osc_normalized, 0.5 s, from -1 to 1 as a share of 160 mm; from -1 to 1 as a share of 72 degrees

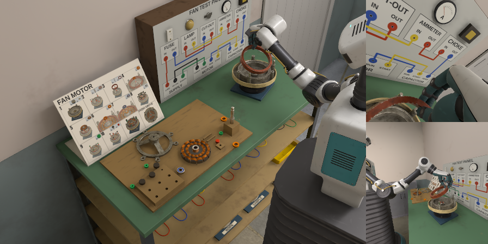R 583 -534 215, 19 -14 -97, 77 -59 24, 4, tips 16 36 124, 21 54 125, 6 55 124, -10 43 56, -22 41 51. Base. Camera -77 830 1098, 46 -58 -67, -80 -60 -4

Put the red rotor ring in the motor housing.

[0.128, -0.081, -0.307, 0.109, 0.139, 0.002, 1.00, 0.000, 0.000, 0.000, 0.000, 0.000, 0.000, 0.000, 0.000, 0.000, 0.000, 0.000, 0.000, 0.000, 0.000, 0.000, 0.000, 0.000, 0.000]
